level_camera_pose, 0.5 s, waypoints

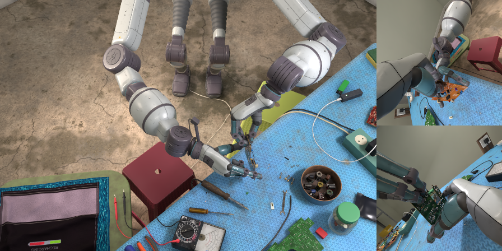R 212 1308 756, 95 24 20, 24 -14 -96, 85, tips 21 -14 152, 21 129 153, 8 54 93. L 192 1223 786, 9 90 -42, 99 -3 15, 0, tips 21 -48 153, 29 -64 154, 6 -64 155. Camera 1397, 0 83 56, 100 0 0
R553827439595524520524486404085t500500500i500500500m500500500 L548806446509590458599497515000t500500500i500500500m500500500

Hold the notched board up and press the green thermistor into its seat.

R553827439595523520524486404085 Lt505470487i500519491m501510495
